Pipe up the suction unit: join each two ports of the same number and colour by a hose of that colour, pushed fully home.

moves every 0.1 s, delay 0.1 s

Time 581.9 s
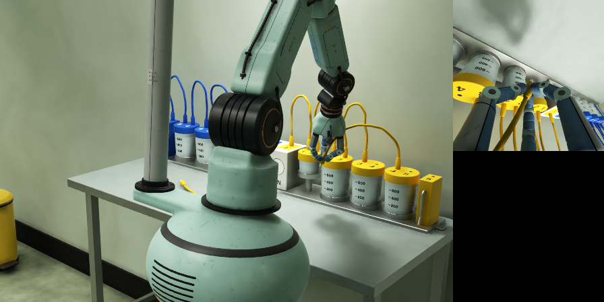C515 R572622687500594533422479559008t500488644i510506645m489507645e541500615

R534483494490510493500
R538486498491510493500
R540488501491510493500
R540492505491509493500
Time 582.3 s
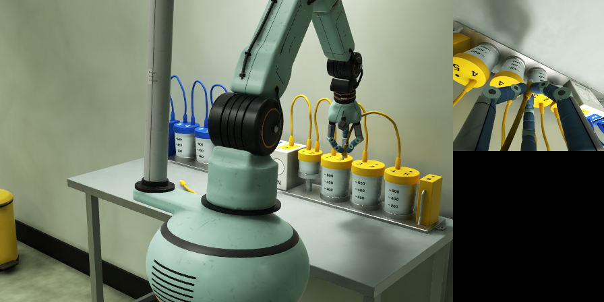C515 R588616685513597519431495572008t500488644i510506645m490507645e543501615

R539496511492509494500
R536502519493508495500
R532507523494506495500
R525508521496504496500m539475456
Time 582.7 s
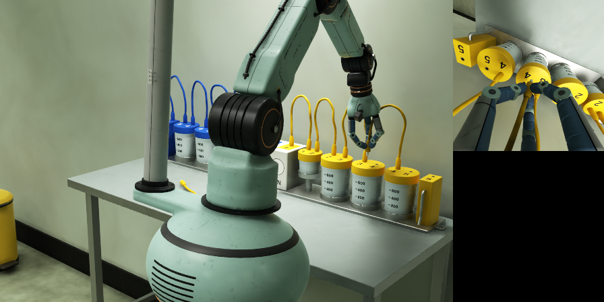C515 R604616692522597506439509579008t500488644i510506645m490507645e549513624

R516506515498503498500
R508503508
R503501503500501499500
hold
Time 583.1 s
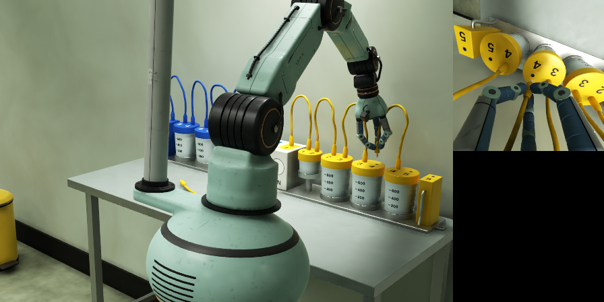C515 R609618696524597503442512581008t500488644i509506645m489507645e552519628

hold
hold
R499503498
R498505497501499500500
R498506496
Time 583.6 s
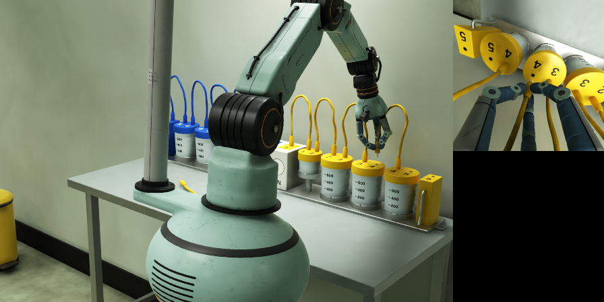C515 R609619695524597503442512581008t500488644i509506645m489507645e552518628

R499506497
R500507499
R502507502
R503506504
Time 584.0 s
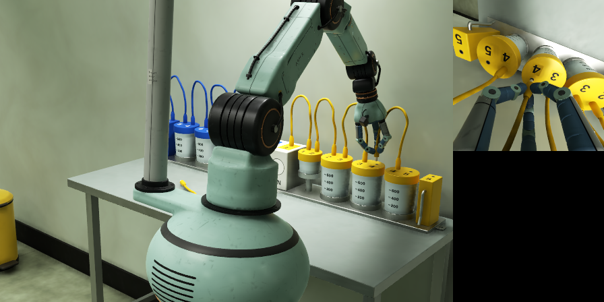C515 R609621695524597504442511580008t500488644i509506645m489507645e552519629

R503506504
R503505503
R502505502
R501503501
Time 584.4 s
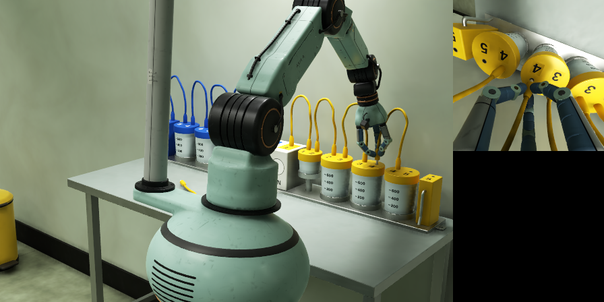C515 R610624696524597504442511580008t500488644i509506645m489507645e553521630

hold
hold
R501499501
R500495500
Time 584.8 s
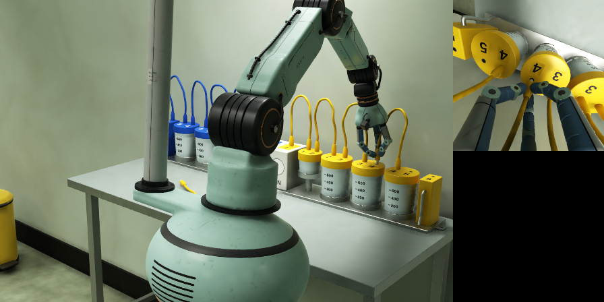C515 R610624696524597504442511580008t500488644i509506645m489507645e553522630

R500490499
R499487498
R499489498
R499493499t499532475i461478458m539474455
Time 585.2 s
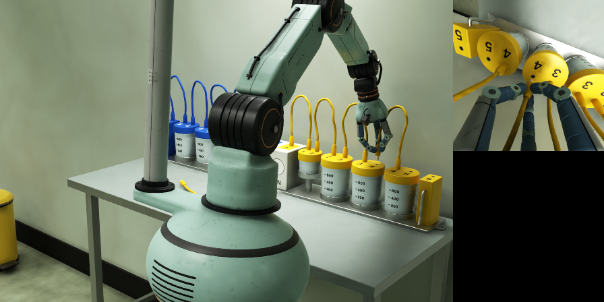C515 R610619696524597504442511580008t500488644i509506645m489507645e552519628

hold
R500499500
hold
hold
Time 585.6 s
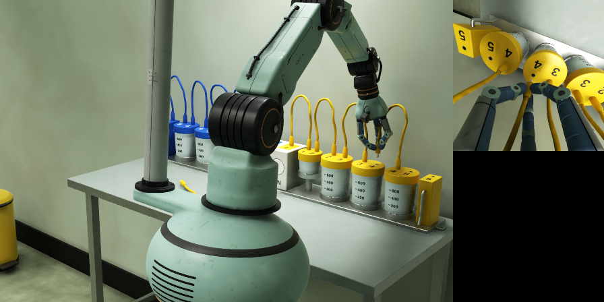C515 R609618696524597504442511580008t500488644i509506645m489506645e552518628

hold
R498502498
R497504496500500501500
R497505496
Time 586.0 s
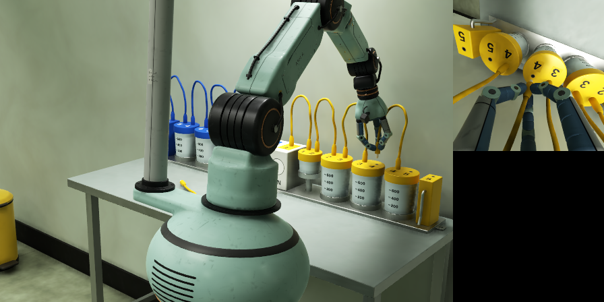C515 R609619695524597504442511580008t500488644i509506645m489506645e552518628

R497506497500501501500
R499506500
R502507503
R503506503
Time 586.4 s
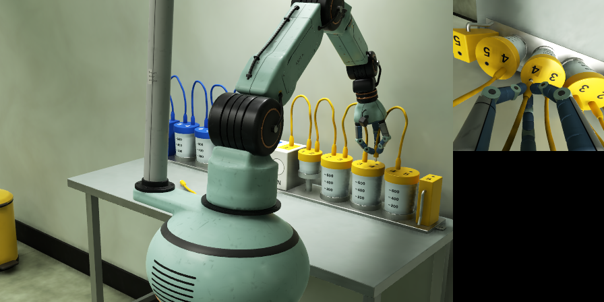C515 R608622695523597504442511581008t500488644i509506645m489506645e552519629

R503506503t499533475i462477459m540475455
R503505503
R502505503
hold
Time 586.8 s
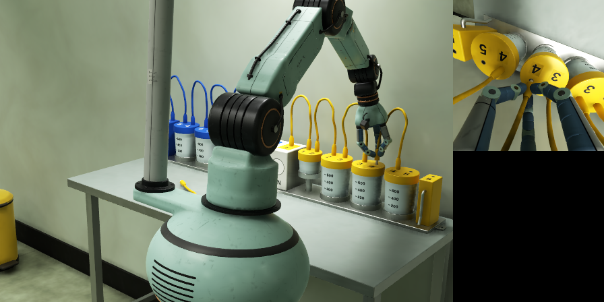C515 R609624696523597504442511581008t500488644i509506645m489506645e553522630

hold
R500502500500500500500
R500504499
R500505499
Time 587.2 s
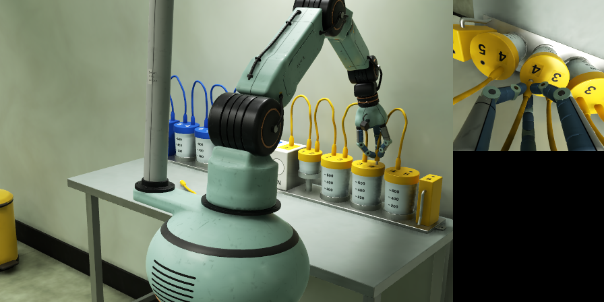C515 R609624696523597503442511581008t500488644i509506645m489506645e553522630

R500505499
hold
R500504499t499533475i463477460m541476455
Rt499533475
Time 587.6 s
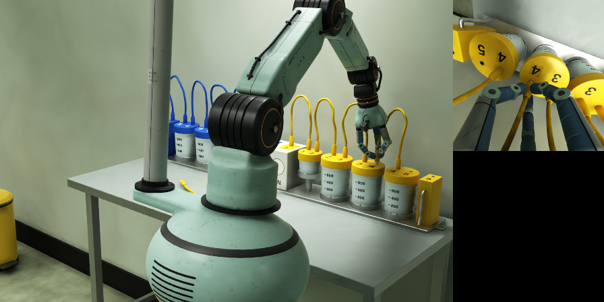C515 R609625696523597504442511581008t500488644i509506645m489506645e553522630

Rt499533475
Rt500533474i462477457m541477456
R500507499
R501510499
R501512499
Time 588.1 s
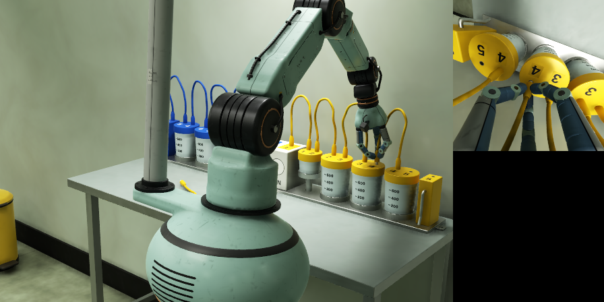C515 R609626696523597504442511581008t500488644i509506645m489506645e553522630

R501511500
R501513499
R501515499
R502516499
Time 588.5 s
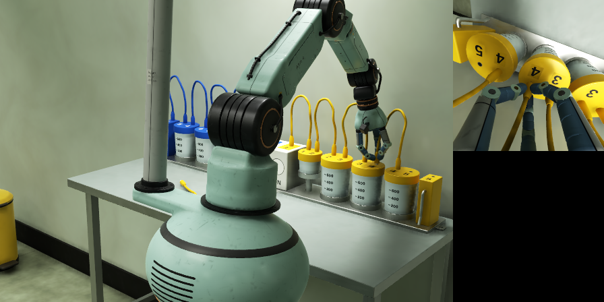C515 R609626696524597504442510581007t500488644i508506644m489506645e554523630

R502516500
R502517500
hold
R502514499
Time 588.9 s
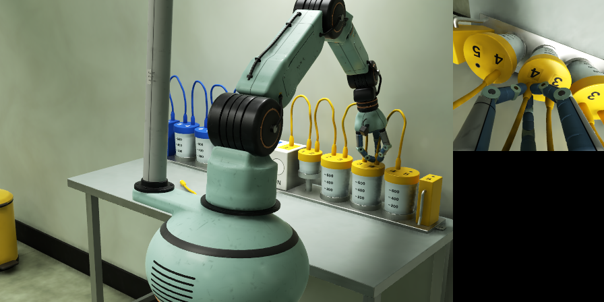C515 R609627696523597504442510581007t500488644i508506644m489506645e554523631

R502515499
hold
hold
R502507500t500518489i477486482m525486482
R502500500t500499500i499500500m501500500
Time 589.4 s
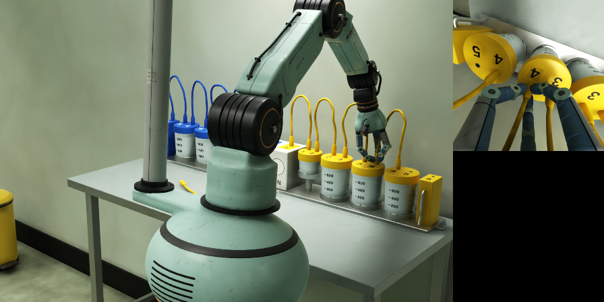C515 R609627696523597504442510581008t500488644i508506644m488506645e554523631

R502499500t500498500i502501500m499501500
R501499499t500496500i503502500m497501500
R500496499500502500500t500489501i510506500m490505500
R499490500500506500500t500480501i519510500m482510500
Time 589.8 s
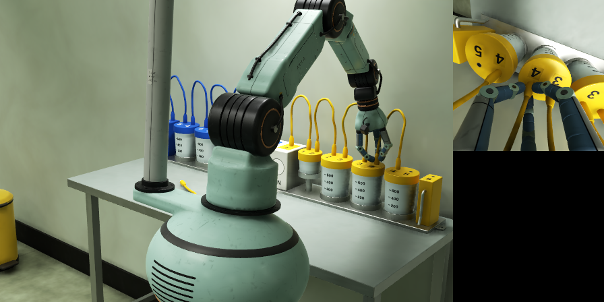C515 R610626696523597503443511582018t500482644i513509645m484509646e554523630

R497484500500509500500t500485502i517508501
R496478500500512500500i510504501m491505501
R495467500500514500500t500498501m498502501
R495458500499515500500
